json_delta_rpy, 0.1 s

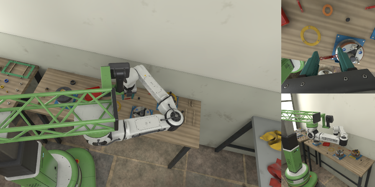R 509 309 167, 0 2 -100, 100 2 0, 50. Base. Camera 374 -378 1313, 16 52 -84, 98 -15 10

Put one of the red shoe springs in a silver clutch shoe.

{"arm": {"position": {"x": 23.2, "y": -8.1, "z": -8.9}, "rotation": {"roll": -0.7, "pitch": 0.2, "yaw": -2.5}, "grip": 0.48}}
